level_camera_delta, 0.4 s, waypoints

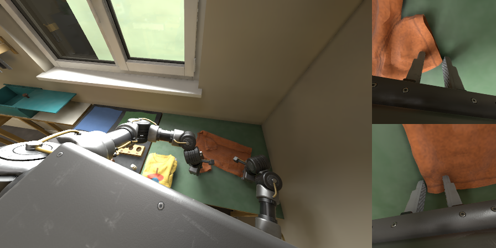R 346 773 201, 7 100 2, 39 -5 92, 32. L 83 772 230, 24 97 -5, -38 4 -93, 33. Base. Head 22 53. Camera 788, 0 80 60, 100 0 0

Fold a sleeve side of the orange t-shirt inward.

R502500504501500500490 L501500504501500500490 B500500500 E499500
